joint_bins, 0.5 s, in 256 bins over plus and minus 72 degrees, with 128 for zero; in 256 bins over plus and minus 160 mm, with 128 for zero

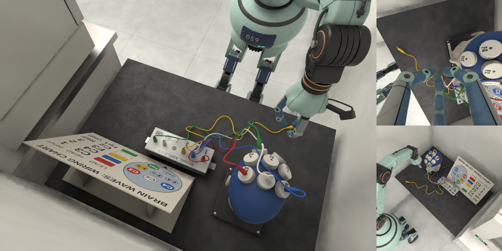R joints -18 25 90 -3 47 64, 542 178 252, 18 6 -98, 70 -71 8, 20, tips 0 -18 147, 15 9 147, -15 9 147. Torso joints 287. Base. Camera 897 37 839, -39 -17 -91, -39 92 -1

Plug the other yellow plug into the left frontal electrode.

148 147 137 194 143 89 35 128 128 128 128 128 128 128 128 128 128 128 128 128
